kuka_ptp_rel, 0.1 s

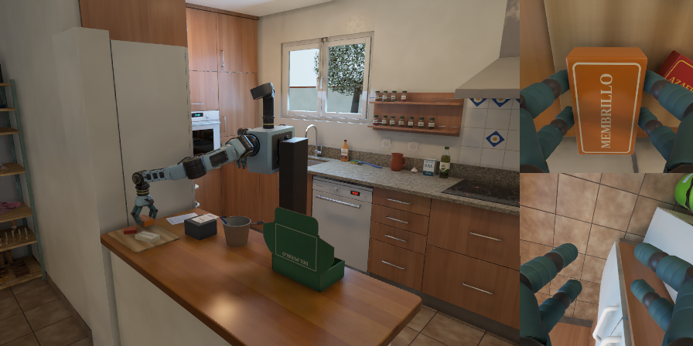R joints 84 68 -83 131 89 -93 -28, 368 -227 1136, 1 -2 -100, 0 100 -2, 46, tips 18 -31 131, 19 31 131, -19 31 131, -19 -31 131. L joints 48 70 -57 66 80 -78 -111, 461 549 992, 0 0 -100, 24 97 0, 50, tips 19 33 131, 19 -33 131, -19 -33 131, -19 33 131. Torso joints 862. Base. Camera -895 1681 1627, 50 -83 -23, -86 -51 -1

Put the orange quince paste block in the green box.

R: GRIP(46.0)
L: PTP_REL {A1 0.14, A2 2.27, A3 0.77, A4 3.67, A5 0.80, A6 -1.47, A7 3.38}
L: GRIP(34.9)
